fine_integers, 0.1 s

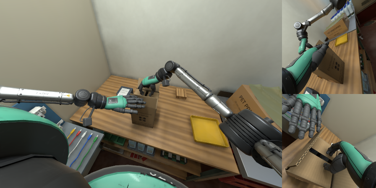R 492 123 239, -1 6 -100, -5 100 6, 33, tips 15 24 124, 24 72 125, 6 72 125, -10 40 65, -21 39 59. L 322 178 231, 19 -27 -94, -50 80 -33, 28, tips 55 -104 74, 26 -141 100, 5 -153 102, -18 -145 98, -39 -122 85. Base. Head 18 44. Camera 78 26 648, 68 22 -70, 31 -95 0
49249,12309,23902,793,-31349,-884,3306,1507,2404,12399,2373,7209,12542,602,7210,12520,-964,4049,6505,-2117,3944,5897,32248,17817,23117,-8314,28791,-4862,2824,5525,-10379,7406,2615,-14127,9987,475,-15280,10218,-1808,-14477,9774,-3867,-12241,8530,0,0,0,3140,7686

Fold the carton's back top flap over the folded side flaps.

49337,12201,23608,785,-31322,-898,3602,1462,2140,12443,2404,7248,12482,610,7237,12468,-967,4063,6430,-2092,3946,5911,33869,17210,22886,-9403,28336,-4778,2829,5520,-10316,7492,2642,-14380,9608,475,-15282,10213,-1823,-14446,9707,-4110,-12306,8481,-14,-7,-1,3137,7684
